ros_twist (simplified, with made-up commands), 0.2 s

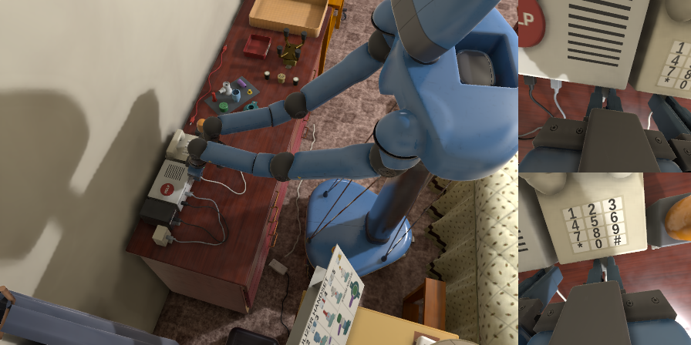R 699 -14 50, 25 -4 -97, -17 -99 0, 13. L 716 88 48, 17 -3 -99, -18 -98 0, 13. Base. Camera 338 838 1470, 8 -48 -87, -99 -12 -3

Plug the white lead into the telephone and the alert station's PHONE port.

right_twist: {linear: {x: 0.022, y: -0.008, z: 0.001}, angular: {x: 0.00, y: -0.07, z: 0.00}}
right_gripper: {position: 0.000}
left_twist: {linear: {x: 0.025, y: -0.004, z: 0.000}, angular: {x: -0.03, y: -0.02, z: 0.00}}
left_gripper: {position: 0.000}
cmd_vel: {linear: {x: -0.002, y: 0.000}, angular: {z: 0.00}}
